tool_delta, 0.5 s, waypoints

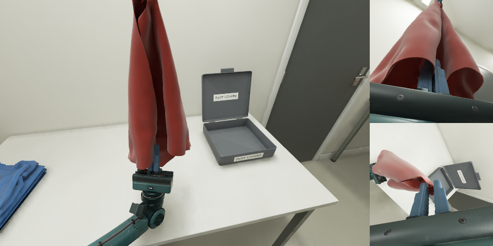R -71 -46 376, -5 83 55, 12 -55 83, 11. L -87 326 343, 6 -91 41, 99 2 -11, 2. Base. Head -11 34. Camera 1450, 0 57 82, 100 0 0

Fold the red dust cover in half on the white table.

R500500500500500500495 L500500500500500500498 B499491515 E499501
